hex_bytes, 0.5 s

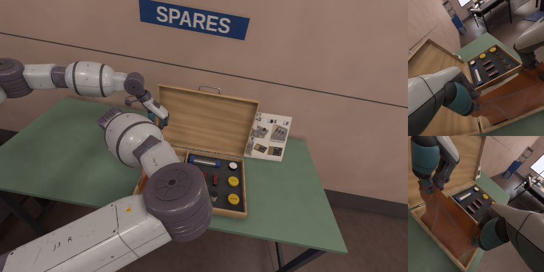R -178 695 569, -13 99 -2, 98 13 15, 0, tips 21 51 154, 30 64 155, 8 60 154. L -155 674 757, -9 100 -1, -100 -9 3, 0, tips 18 -51 153, 31 -61 154, 4 -60 154. Base. Camera 928, 9 67 74, 99 -13 0

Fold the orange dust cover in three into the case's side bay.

78A9F18C8800800800FEE80080080080080080080080080082A6078D7800800800FFF800800800800800800800800800800800800
